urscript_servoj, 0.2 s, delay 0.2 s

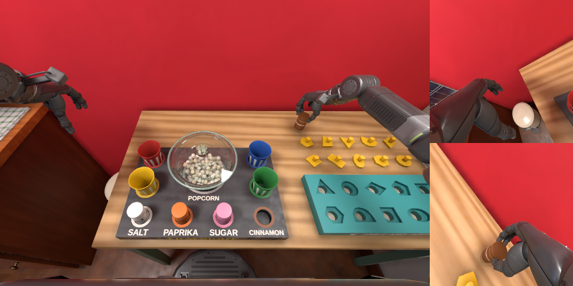R joints 65 50 -66 66 81 -51 -12, 608 -361 965, 0 0 -100, 93 37 0, 34, tips 15 21 124, 24 70 126, 5 70 125, -10 40 59, -21 40 53. L joints 32 58 -6 114 51 -96 30, 452 399 1109, 0 0 -100, -99 -17 0, 86, tips 15 3 125, 24 -98 125, 6 -97 125, -10 -40 66, -21 -39 59. Torso joints 386. Base. Head 0 52. Camera 68 0 1472, 62 0 -79, 0 -100 0
servoj([1.1352, 0.8738, -1.1509, 1.1496, 1.4133, -0.8919, -0.2022]) # right
rq_move(164) # right
set_thumb([0.015, 0.021, 0.124]) # right
set_index([0.024, 0.070, 0.126]) # right
set_middle([0.005, 0.070, 0.125]) # right
set_ring([-0.010, 0.040, 0.059]) # right
set_little([-0.021, 0.040, 0.053]) # right
servoj([0.5597, 1.0083, -0.1011, 1.9836, 0.8910, -1.6744, 0.5317]) # left
rq_move(27) # left
set_thumb([0.015, 0.003, 0.125]) # left
set_index([0.024, -0.098, 0.125]) # left
set_middle([0.006, -0.097, 0.125]) # left
set_ring([-0.010, -0.040, 0.066]) # left
set_little([-0.021, -0.039, 0.059]) # left
set_torso([0.386])
set_base([0.000, 0.000, 0.0000])
set_head([0.0001, 0.9011])

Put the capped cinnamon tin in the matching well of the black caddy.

servoj([1.1883, 0.9628, -1.1616, 1.3573, 1.4336, -0.9724, -0.1484]) # right
rq_move(204) # right
set_thumb([0.017, 0.046, 0.117]) # right
set_index([0.022, 0.056, 0.122]) # right
set_middle([0.005, 0.059, 0.121]) # right
set_ring([-0.010, 0.041, 0.057]) # right
set_little([-0.021, 0.041, 0.051]) # right
servoj([0.5609, 1.0095, -0.0998, 1.9850, 0.8929, -1.6764, 0.5322]) # left
rq_move(28) # left
set_thumb([0.014, 0.003, 0.124]) # left
set_index([0.024, -0.097, 0.125]) # left
set_head([0.0001, 0.8998])
